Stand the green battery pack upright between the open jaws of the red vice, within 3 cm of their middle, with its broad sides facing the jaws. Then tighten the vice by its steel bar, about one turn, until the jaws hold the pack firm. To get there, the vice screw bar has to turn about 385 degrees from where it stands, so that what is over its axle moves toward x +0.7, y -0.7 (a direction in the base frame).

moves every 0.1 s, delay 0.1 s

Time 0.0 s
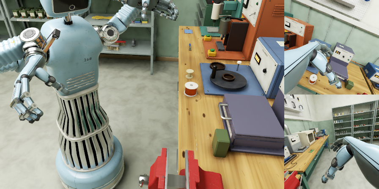C535 R437589369570567474477486404108t516523626i525655627m507655627r489656622l472656603e346587395 L517562474522549416403501475108t516477626i525345627m507345627r489344622l472344603e506557565

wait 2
Lr500512503l500503502
Lr499548501l502530515
Li501500500r500579477l507571508
Lr502573450l509586472
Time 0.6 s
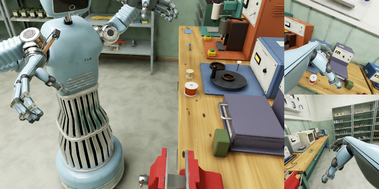C535 R437589369570567474477486404108t516523626i525655627m507655627r489656622l472656603e346587395 L517562474522549416403501475108t516477626i525345627m507345627r488379625l473365615e506557565

Lr502540454l504557448
Lr501511475l502520459
Lr501501496l500501480
Lt500501499r500501497l501501493
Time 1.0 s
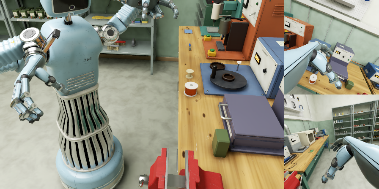C535 R437590369570567474477486404108t516523626i525655627m507655627r489656622l472656603e346587395 L517562474522549416403501475108t516477627i526345627m507345627r490436575l479439569e506557565

Lt500498500i500502500m500502500r500501497l501501495
L504499500502501498500t500495500i500505500m500505500
L511497499505502495500t500495500i500505500l501500499
L518496497508504492500t500499500i500501500m500501500
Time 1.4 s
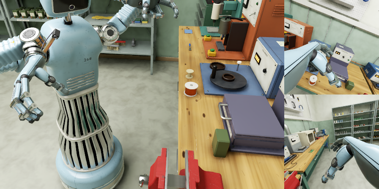C535 R437590369570567474477486404108t516523626i525655627m507655627r489656622l472656603e346587395 L518562474523551417403503476108t516474626i526349627m506348627r490437572l479440563e507557565

L523495495511506489500t500496501i500503501m500504501r500500497l501500498
L529495492513508486500t500499500i500501500m500501500r500500499l501500500
L534496489515510484500t500495501i500503501m500503501r500500498l501500499
L536499485517512483500t500500499i500500499m500500499r500500499
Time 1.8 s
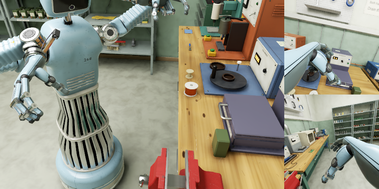C535 R437590369570567474477486404108t516523626i525655627m507655627r489656622l472656603e346587395 L530561472524561425404524489103t516471627i526351628m506351628r491438571l479439562e516568562

L537503481517513482500r500499501l501500501
L537507478517513482500
L536511476517514483500t500501500e506536498
L533515472516515484500
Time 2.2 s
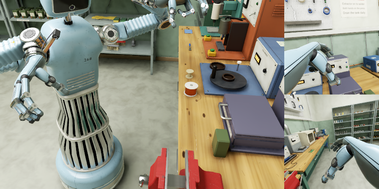C535 R437590369570567474477486404108t516523626i525655627m507655627r489656622l472656603e346587395 L546563463527574438413547518103t516471626i526351627m506351627r491437572l480439563e527589555

L531520469516515484500
L530526465516516484500
L527530462516517485500
L523534459516517486500
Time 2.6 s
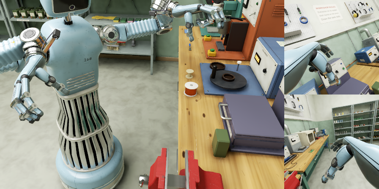C535 R437590369570567474477486404108t516523626i525655627m507655627r489656622l472656603e346587395 L560573449532581451434556550103t516471626i526351627m506351627r491437572l480439563e527598556

L519537457515518486500
L515539455514517486500
L512541455514516487500
L507542454514516488500
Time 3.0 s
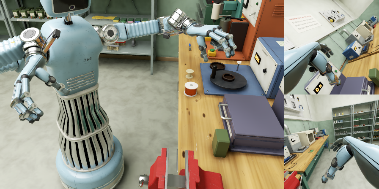C535 R437590369569567474477486404108t516523626i525655627m507655627r489656622l472656603e346587395 L568590431538585463461551577103t516471626i526351627m506351627r491437572l480439563e530597550

L503542454514515488500
L499543455515514487500
L496544455515514487500
L493543457516513488500
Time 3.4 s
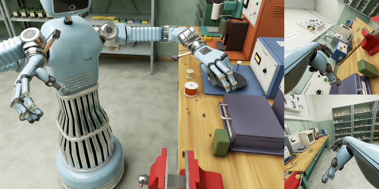C535 R437590369569567474477486404108t516523626i525655627m507655627r489656622l472656603e346587395 L569609412547584474488536593103t516471626i526351627m506351627r491437572l480439563e534603533

L490542459517511488500
L489536465516509489500
L489530472514507490500
L491522481512505492500
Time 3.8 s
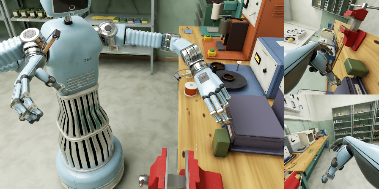C535 R437590369569567474477486404108t516523626i525655627m507655627r489656622l472656603e346587395 L566626396558580486508512599103t516471626i526351627m506351627r491437572l480439563e534607514

L493516488509504495500
L496508494505502497500
L498503498
hold
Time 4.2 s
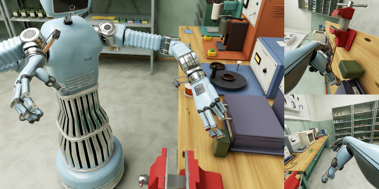C535 R437590369570567474477486404108t516523626i525655627m507655627r489656622l472656603e346587395 L564632391563577492513499599103t516471626i526351627m506351627r491437572l480439563e533607505

hold
L503506500t500498502i500506501m500506501
L507513500t500497502
L509519500t500496499i500505500m500505500
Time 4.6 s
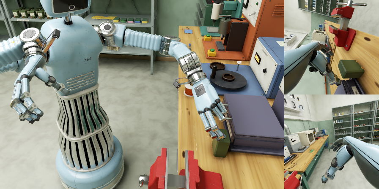C535 R437590369570567474477486404108t516523626i525655627m507655627r489656622l472656603e346587395 L565634391563577492512500599099t516470627i526355628m506355627r491437572l480439563e533608505

L509520499499501501500t500494499i500504500m500505500
L509521499i500504500m500505500
L509520500i500505500m500505500
L506515500t500496499i500505500m500505500
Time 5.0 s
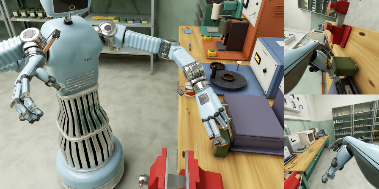C535 R437590369570567474477486404108t516523626i525655627m507655627r489656622l472656603e346587395 L569643391562578491513500599088t516466627i526360628m506361627r491437572l480439563e532612504

L503511500i500505500m500505500
L502506500t500495500i500505500m500505500
Li500505500m501505500
Lt500500499i500505500m501505500
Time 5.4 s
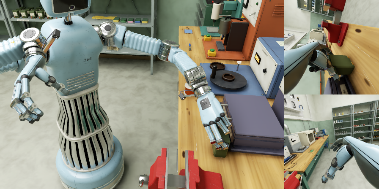C535 R437590369570567474477486404108t516523626i525655627m507655627r489656622l472656603e346587395 L570648391562578491513500599077t516461627i526367627m506367627r491437572l480439563e531614504

Lt500498500i500502500m500502500r500500499
Lt500491501i499506500m500506499r500500496l500500497
Lt500483501i499511500m499511499r500501496l501500496
Lt500482501i499513500m500513499r500501496
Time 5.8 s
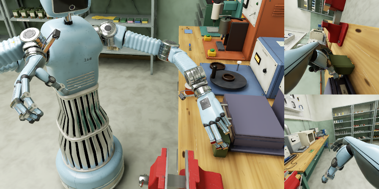C535 R437590369570567474477486404108t516523626i525655627m507655627r489656622l472656603e346587395 L570648391562578491513501599072t517457628i525369627m507369627r491437570l479439561e531614504

Lt500482501i499515500m500515499r500500496l501500497
Li499516500r499500496l501500497
Lm500516498r499500496l500500497
L500499500r499500496l500500497
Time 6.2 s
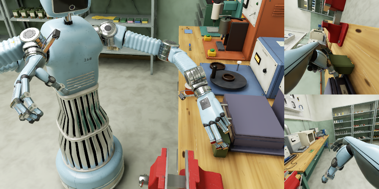C535 R437590369570567474477486404108t516523626i525655627m507655627r489656622l472656603e346587395 L570647391562578491513501599068t517453629i525368627m507368627r491438566l480439557e531614504

hold
Rt505503501i500503499m500501500 Lr500500496l500499497
Rt532523501i501514493m500509499r500504499
Rt558555486i502527485m499534491r498516495l497504496 Lt499486499r500499497l500499497
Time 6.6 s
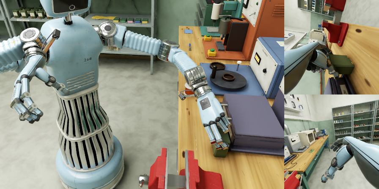C535 R437590369570567474477486404108t520525627i525657627m507656627r489656622l472656603e346587395 L570647390562578491513501599067t517452629i525368627m507369627r491438561l479438553e531614504

Rt555580459i503536473m498548480r495534484l492508492
Rt517587439i503529474m498542475r494535479l487514483
Rt483566448m499524478r494528476l487517478 Lr499498499
Rt478533474i501509487m500510487r496516482l491511484
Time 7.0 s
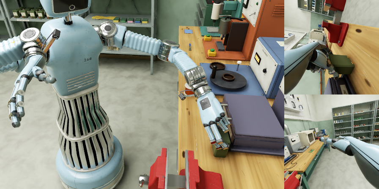C535 R437590369570567474477486404068t581618577i529697598m505708605r483694604l462665594e346587395 L570647390562578491513501599069t516454628i525368627m507368627r491438559l478437551e531614504

Rt489509495i501504494m500503496l496505491
Rt496498507i501494508m500471527r500492510l499500499 Lr500498499
Rt492492516i503484521m500399539r504434542l503475522
Rt482488519i502471531m501359491r509373520l514419525 Lr501499499
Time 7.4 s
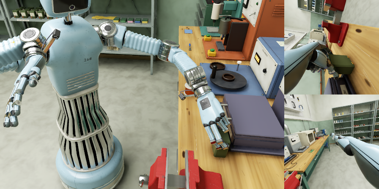C535 R437590369570567474477486404051t563636565i530701592m505707606r480703593l457671586e346587395 L570647390562578491513501599069t516454628i525368627m507368627r490436558l478437551e531614504

Rt474487515i500479522m501390445r509374461l521392484
Rt480492507i501487511r508427435l514422450
Rt490489503i501495503l508472450
Rt498489501i502496503m500499493l503497478
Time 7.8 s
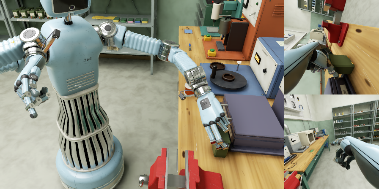C535 R437590369570567474477486404000t538629587i531674622m506563578r491559573l477558570e346587395 L570647390562578491513501599069t516454628i525368627m507368627r491435557l478438551e531614504

Rt497489497i500494505m500500493r499500493l502499492
Rr500500497 L499495501r499500500
Rt498497500m500500496r500500497 L498487500
R499499501 L497475498
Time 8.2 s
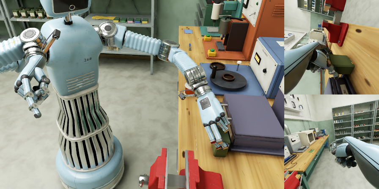C535 R437590369569567474477486404000t535620586i532668627m506563570r491558564l479557557e346587395 L570647391562578491513500599069t516454628i526368627m507368627r491435557l478438551e531614504

L496464497
L494456496
L491449493
L485448487
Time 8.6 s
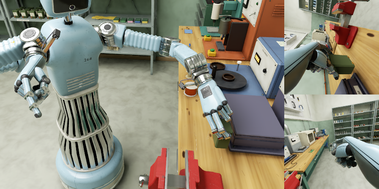C535 R437589369570567474477486404000t534619585i532667627m506563569r491558563l479557556e346587395 L568631389562578491513500599069t516454628i526368627m507368627r491435557l478438551e532608502

L476453480499501500500
L468465473
L462477467e489485469
L458488463
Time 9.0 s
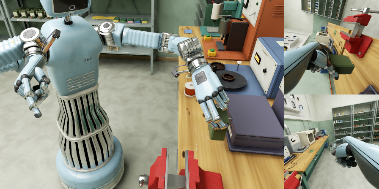C535 R437590369569567474477486404000t534619585i532667627m506563569r491558563l479557556e346587395 L557614379562578490514501599069t516454628i526368627m507368627r491435557l478438551e530599493

L457495463499501500500
L457499463
L458500464
L461499466499501499500
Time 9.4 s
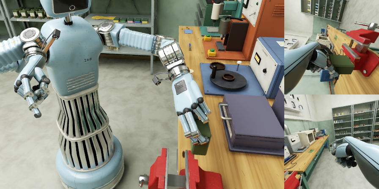C535 R437590369569567474477486404000t534619585i532667627m506563569r491558563l479557556e346587395 L539613363562578490515501599069t516454628i526368627m507368627r491435557l478438551e522596478

L466499471
L473498478499501500500
L480498484
L488499491
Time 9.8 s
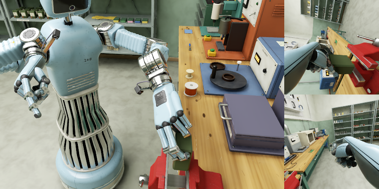C535 R437590369569567474477486404000t534619585i532667627m506563569r491558563l479557556e346587395 L526613352562578489516501599069t516454628i526368627m507368627r491435557l478438551e512595465

L495499497
hold
L500498501
hold
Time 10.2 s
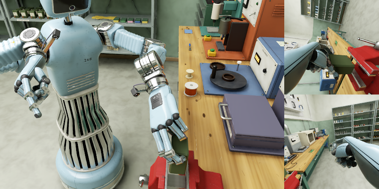C535 R437590369570567474477486404000t534619585i532667627m506563569r491558563l479557556e346587395 L523613349562578489516502599069t516454628i526368627m507368627r491435557l478438551e509595463

L500501501499501500500t501484500m499516499
L500506502498502499500
L500512503498502499500
L500516502
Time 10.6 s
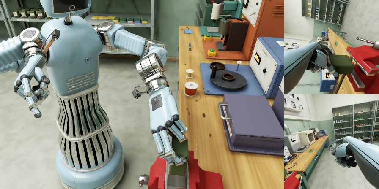C535 R437590369570567474477486404000t534619585i532667627m506563569r491558563l479557556e346587395 L523616349562577486518503598069t517454628i526368627m507369628r491435557l478438551e511597464

L500520501499500500500
L499522500
L499522500e501510502
L499519501e501508502
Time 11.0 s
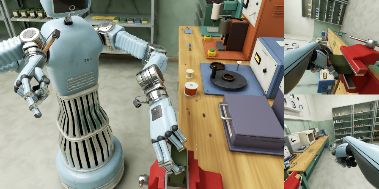C535 R437590369570567474477486404000t534619585i532667627m506563569r491558563l479557556e346587395 L524625349562577485518504598069t517454628i525368627m507369628r491435557l478438551e512603465

L499514501e500507502
L499511501
L500506501
hold
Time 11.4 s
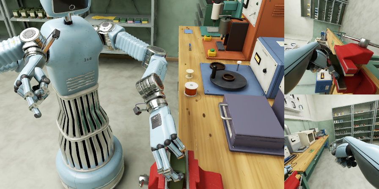C535 R437590369570567474477486404000t534619585i532667627m506563569r491558563l479557556e346587395 L524632349562577485518504598069t517454628i525368627m507369628r491435557l478438551e512606466

hold
L500501501t500492500i500508500m500508499
Lt500501500i500501500m500501500
Lt500502500i500498500m500498500
L500499500t500504500i500496500m500496500
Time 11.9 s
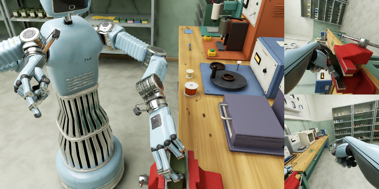C535 R437590369570567474477486404000t534619585i532667627m506563569r491558563l479557556e346587395 L523632349562577485518504598071t517455628i526367628m507367628r491435557l478438551e512607466

L499494500t500510499i500490500m500490500r500500502l500500502
L498487501t500515500i500486500m500486499r500502508l502503505
L498478502t500511500i500491500m500490499r500501506l501501505
L498470504t500504500m500496499r500503506l502502505
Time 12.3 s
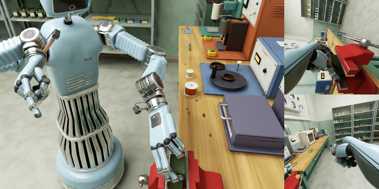C535 R437590369570567474477486404000t534619585i532667627m506563569r491558563l479557556e346587395 L523630349562577485518504598092t516465628i526356628m507357628r491436560l478439553e512605466

L498465512497497503500r500500507l501500506
L500465523494494506500m500501500
L505473538491491509500r499498504l500499503
L509481550488488511500r499499502l501499502
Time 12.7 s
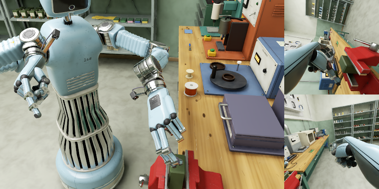C535 R437590369570567474477486404000t534619585i532667627m506563569r491558563l479557556e346587396 L522616354560579484514510599099t516469629i526353628m507353627r491438569l479440561e516601470

L511487555488487512500
L511489555488488512500r500500501e523512546
L510490550489489511500
L508492544491490510500
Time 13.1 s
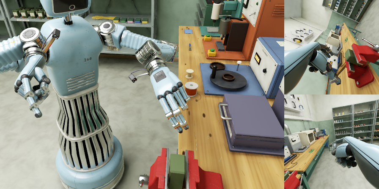C535 R437590369570567474478486404000t534619585i532667627m506563569r491558563l479557556e346587395 L526610374550584479496526596099t517469628i526353628m507353627r490437571l479439563e527607489

L506494535494493508500
R500500500 L505496526496495505500
L503498514498497503500
hold
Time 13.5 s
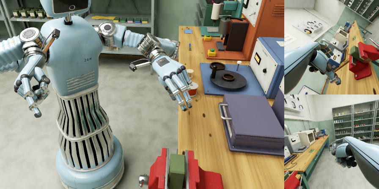C535 R437589369570567474477486404000t534619585i532667627m506563569r491558563l479557556e346587395 L529606392542587473479538590099t517469628i526353628m507353627r491437572l479439563e532610502

hold
hold
hold
hold
hold
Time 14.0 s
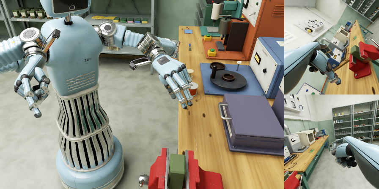C535 R437590369570567474477486404000t534619585i532667627m506563569r491558563l479557556e346587395 L529606393541587473478538590099t517469628i526353628m507353627r491437572l480439563e532610503

L501500501
hold
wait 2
R508506496501498498500
R519514491502496495500
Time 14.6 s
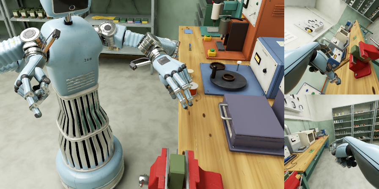C535 R437590369570567474477486404000t534619585i532667627m506563569r491558563l479557556e347587395 L529606393541587473478538590099t517469628i526353628m507353627r491437572l480439563e532610503

R527523488502494492500
R531532489503492489500
R533543493504491486500e502533499
R535550496505489485500
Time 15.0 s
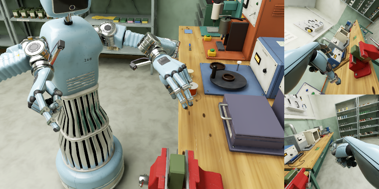C535 R447597365577561481483491402000t534619585i532667627m506563569r491558563l479557556e349596393 L529606393541587473478538590099t517469628i526353628m507353627r491437572l479439563e532610503

R536554498505488484500
R536555499505488483500
R537553500505488483500e507554510
R537550502505488484500e512552512
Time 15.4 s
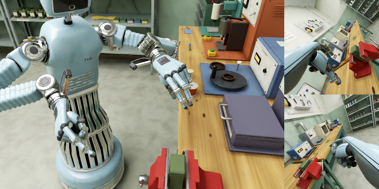C535 R465621364591541502501501400000t534619585i532667627m506563569r491558563l479557556e350616395 L529606393541587473478538590099t517469628i526353628m507353627r491437572l480439563e532610503

R539543502505489486500e520556516 L500500501
R540534500504492488500e528554518
R537524499502496492500e532537512
R532516499e531521505
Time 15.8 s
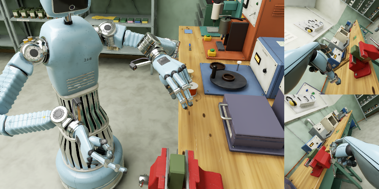C535 R483638364596520519518506402000t534619585i532667627m506563569r491558563l479557556e359639401 L529606393541587473478538590099t517469628i526353628m507353627r491437572l480439563e532610503

R525510499e526512502
R518507499500500500500e519507502
R509503499
R502500500
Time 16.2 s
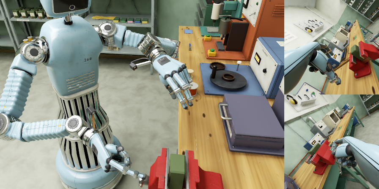C535 R494644364596517521520506402000t534619585i532667627m506563569r491558563l479557556e370645402 L529606393541587473478538590099t517469628i526353628m507353627r491437572l480439563e532610503

hold
hold
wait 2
R499503495
R499507489
